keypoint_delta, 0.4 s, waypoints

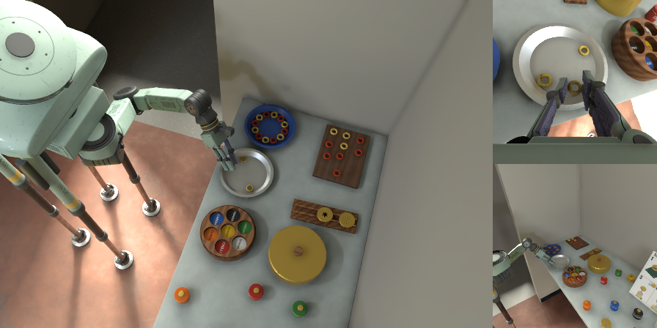R -43 1427 703, 43 74 -52, -53 -26 -81, 26. Base. Camera 1473, 1 90 44, 100 -1 0

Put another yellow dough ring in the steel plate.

R500516500498499496502501503
